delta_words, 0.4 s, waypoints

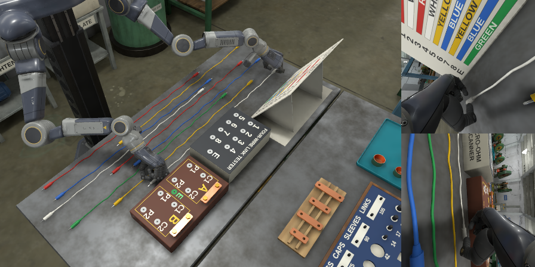R -178 1047 606, -7 79 -61, 99 0 -11, 10, tips 17 29 106, 17 65 108, 6 43 75, -10 40 66, -21 39 60. L 348 1046 1222, 22 90 38, -87 0 50, 10, tips 18 -29 106, 18 -64 108, 6 -44 74, -10 -40 66, -21 -39 60. Base. Camera 1058, 0 78 62, 100 1 0

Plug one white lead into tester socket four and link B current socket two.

R left 3 down 8 away 7 tipaway 6 cw 8 tipright 1 open 1t500500500i500500500m500500500r500500500l501501500 L left 1 down 17 tipaway 0 open 1t500500500i500500500m500500500r500501500l500500500 B500500500
